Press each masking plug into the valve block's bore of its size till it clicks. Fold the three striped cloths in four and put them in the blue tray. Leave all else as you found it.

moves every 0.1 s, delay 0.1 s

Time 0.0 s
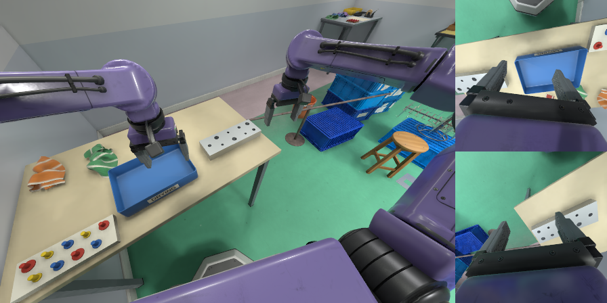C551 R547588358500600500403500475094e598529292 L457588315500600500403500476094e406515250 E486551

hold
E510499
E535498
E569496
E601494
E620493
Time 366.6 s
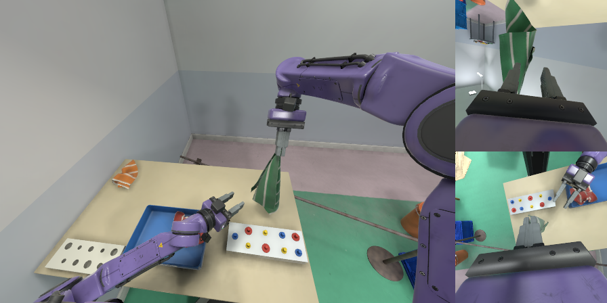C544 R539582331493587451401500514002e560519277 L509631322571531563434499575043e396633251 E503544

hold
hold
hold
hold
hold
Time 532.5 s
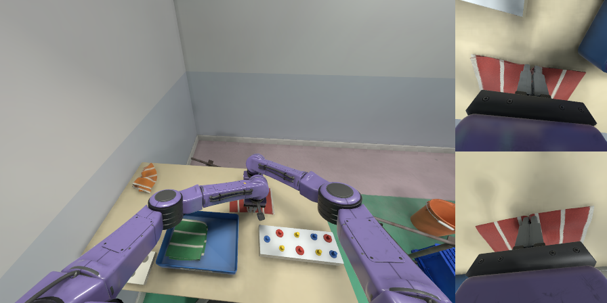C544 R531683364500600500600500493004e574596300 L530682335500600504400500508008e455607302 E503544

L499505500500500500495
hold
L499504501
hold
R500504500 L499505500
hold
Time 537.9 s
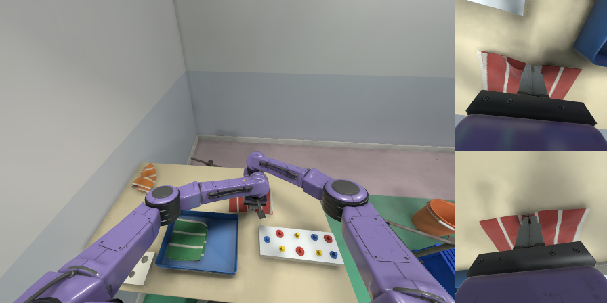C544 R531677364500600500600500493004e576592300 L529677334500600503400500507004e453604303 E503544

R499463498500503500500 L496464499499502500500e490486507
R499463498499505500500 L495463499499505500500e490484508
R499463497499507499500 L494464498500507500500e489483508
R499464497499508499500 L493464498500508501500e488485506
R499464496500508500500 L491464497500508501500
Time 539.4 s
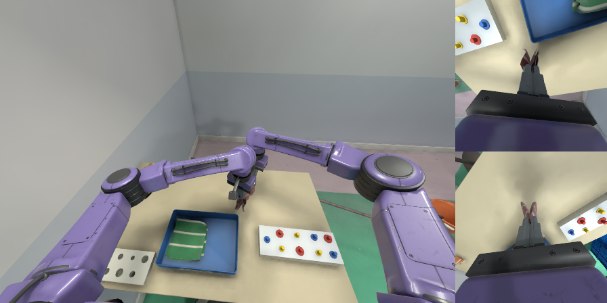C544 R528639353504600496583495444004e585568299 L512639330506600499417506556004e429590308 E503544

R492490479498517497500e500488498 L477490492498517498500
R492492479498517497500 L477492491498517498500
R491493479498517498500 L477494490498518498500e478505493
R491495478498518498500 L477496490498517498500e479507492
R491498477497517498500 L479498490497517498500
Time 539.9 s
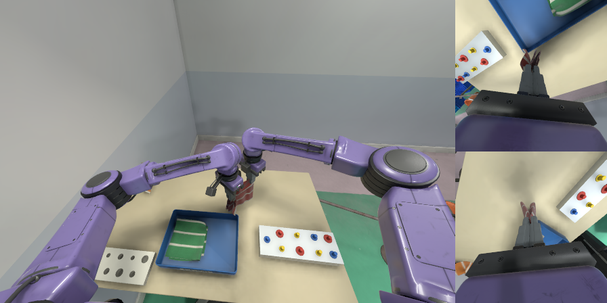C544 R524635344506600493564491424004e585562298 L502635326509599494436510576004e418591306 E503544

R490499477496517498500 L479499490496517498500
R488500476494516498500 L479500489495517498500
R486500474494516498500 L478501489494516498500
R485501472494516498500e492495501 L478501489494516498500e484505491
R483501471494517498500e493496501 L477501488493516498500e485505491
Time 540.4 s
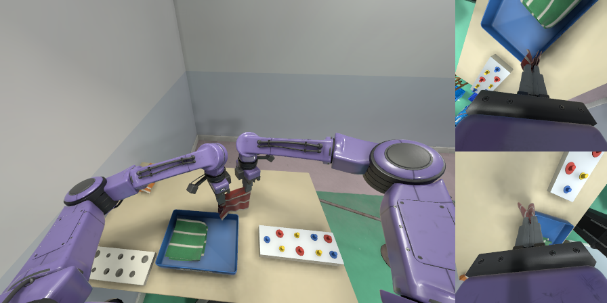C544 R519635333506599484542483411004e583557298 L492635321509598485458518589004e409593302 E503544

R483502470493517498500 L478501487493517498500e486505491
R483502470493516498500 L479502487493517499500e487503492
R483502469493516498500 L480502486494517499500
R484502469494516498500 L481502485494516498500
R485502469494516498500 L483502484493516498500
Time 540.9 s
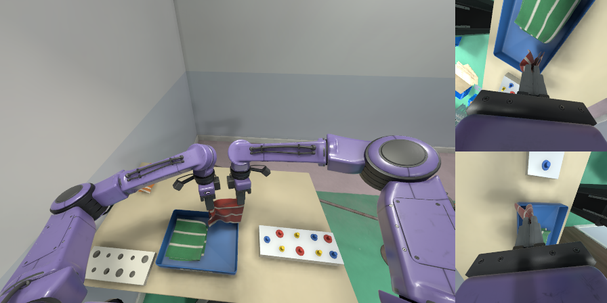C544 R511636319504596473517473405004e580555298 L482635315507596473483528595004e403595298 E503544

R486504468493515499500 L485504482492515498500
R488506467491514499500e498503501 L488506480492514499500
R489511467490510500500e499509503 L489511477491510500500
R490515467489507500500e498515505 L490515474489507500500
R491519468489505501500 L492519472488505500500
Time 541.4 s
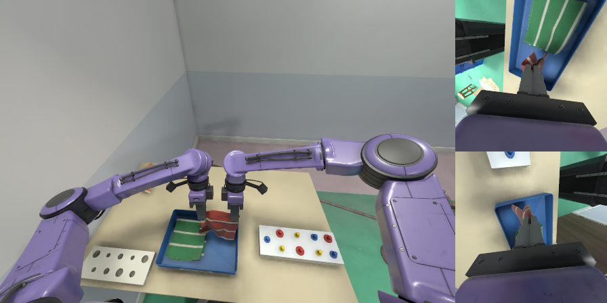C544 R505639304499592461496461408004e578554298 L476638306502592460503539592004e398596295 E503544

R493521468489504501500 L493521470489504500500e496515491
R494520467490503501500 L495519469490503501500e496515491
R496517466491502501500 L496517468491502501500e495514490
R497513468493501500500 L497513469493501501500e495510491
R498510473495500500500 L498510472494500500500e494508491
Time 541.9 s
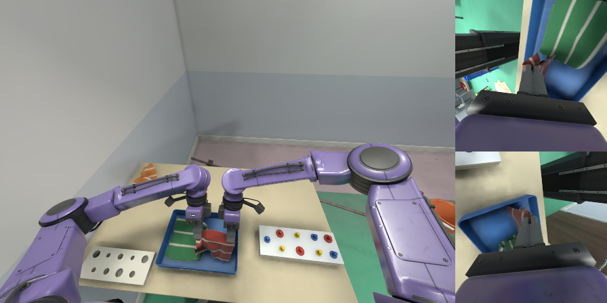C544 R502647289495585447492447416004e577562300 L473647292499584446507554584004e396601291 E503544

R498508478496500500500 L498507478496500500500e495505493
R499505485497500501500 L498504484497500500500e497504495
R500503491 L499502491
L500501496
R500500499
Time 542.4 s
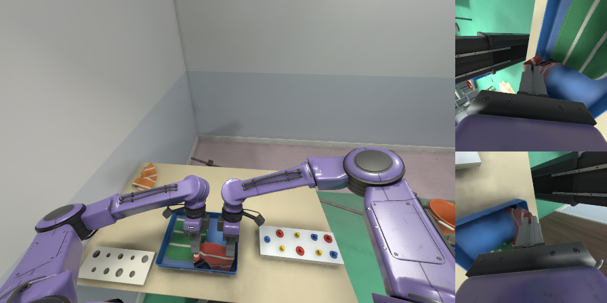C544 R501650282495582443492443418004e577565301 L473649284499582442507558581004e394604288 E503544

hold
hold
hold
hold
hold
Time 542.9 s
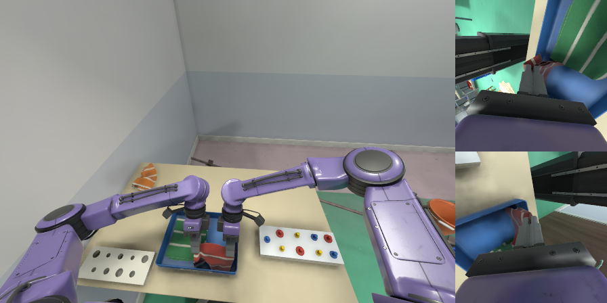C544 R501650281495582443492443418004e577565301 L473649284499582442507558581004e394604288 E503544

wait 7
R500497500 L500497500499500500500
R500493500499500500500 L500493500
R500489499498500500500 L500489499498500500500
R500485498497500500500 L500485497498500500500
R500481495497500500500 L500482495497500501500
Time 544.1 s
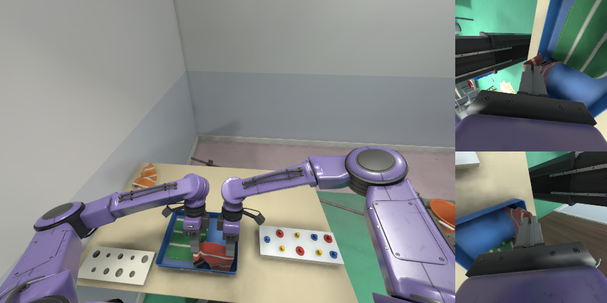C544 R501647281495581442492442419004e577564301 L473647284499581441507559581004e394603289 E503544

R499479493496500500500 L499479493496500501500
R499481488496500500500 L499480488495500501500
R499484484495500500500 L499483484494500500500e497496499
R498488479495500500500 L498487479494500500500
R498491477495500500500 L498491477495500500500
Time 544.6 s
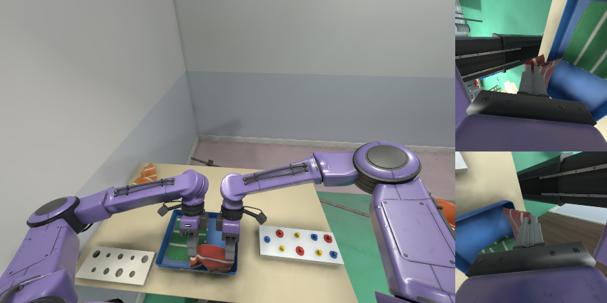C544 R501639277495578437493437423004e578560300 L472638279498577436506564577004e393598290 E503544

R498494476495500501500 L498495476495500500500
R498498476496500501500e501507501 L498498476496500500500
R498502476496500501500 L498502477496500500500
R498506477496500500500 L498505477496501501500e497509493
R498511480496500500500 L498510480496501501500
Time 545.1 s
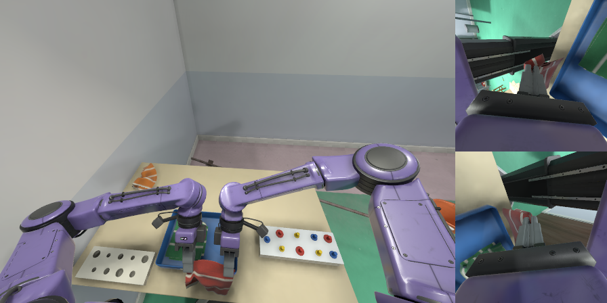C544 R500638266494573432493432427004e579561300 L471637269498573431506569572004e391599288 E503544

R498515484497500500500 L499514483497500500500
R499519489498500500500 L499519489498500500500
R500521494 L500521494
R501520501 L500521501500500500500
R501518507502500500500 L501518507502500500500
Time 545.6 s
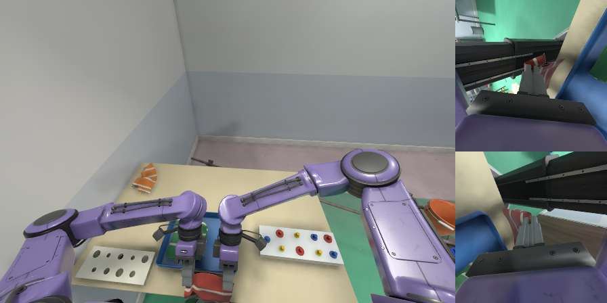C544 R499646260494571429493429430004e577567301 L471645263497570429506571570004e390604284 E503544

R502512515503500500500 L501512514e503506500
R502507520503500500500 L502507520503500500500
R502503524503501500500 L502504523
R503503524 L502503525503500500500
R503504524503500500500e501502500 L502504524503500499500
